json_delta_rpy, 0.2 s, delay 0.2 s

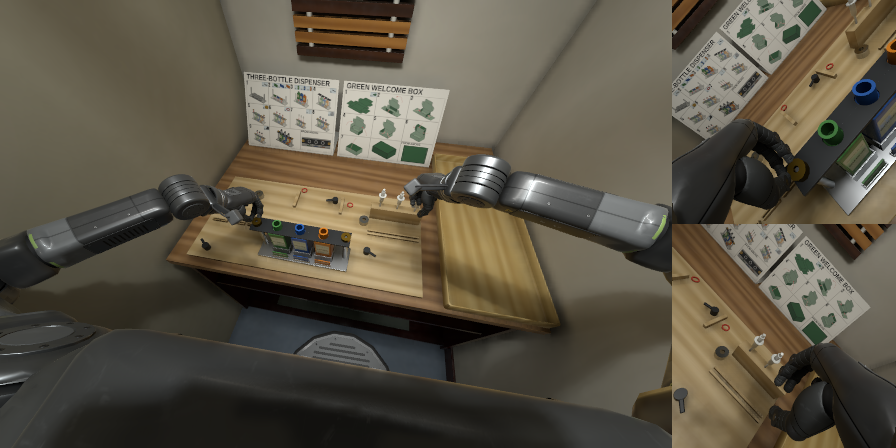R 466 -148 227, 0 0 -100, 98 20 0, 24, tips 14 28 124, 24 66 125, 6 67 125, -10 41 66, -22 39 59. L 417 315 152, 2 2 -100, -94 33 -1, 0, tips 10 -42 121, 24 -63 126, 6 -51 124, -10 -43 56, -22 -42 51. Base. Camera 66 14 689, 56 8 -82, 15 -99 0

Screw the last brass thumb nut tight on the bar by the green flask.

{"right": {"position": {"x": -0.1, "y": 0.3, "z": 0.1}}, "left": {"position": {"x": 2.7, "y": 3.6, "z": -0.1}, "rotation": {"roll": 0.2, "pitch": -0.3, "yaw": 0.1}}}
